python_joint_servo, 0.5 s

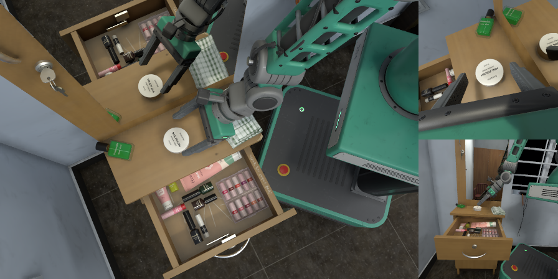R joints -19 28 24 119 -11 -31 -17, 500 219 737, 55 38 -74, 56 -83 0, 86. Torso joints 492. Camera 373 386 1550, 7 -21 -98, -94 -33 0
arm.servo_j([-0.340, 0.486, 0.410, 2.072, -0.200, -0.536, -0.291])
arm.gripper.move(0.086)
torso.move(0.492)

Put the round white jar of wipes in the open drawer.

arm.servo_j([-0.354, 0.630, 0.431, 1.936, -0.192, -0.567, -0.281])
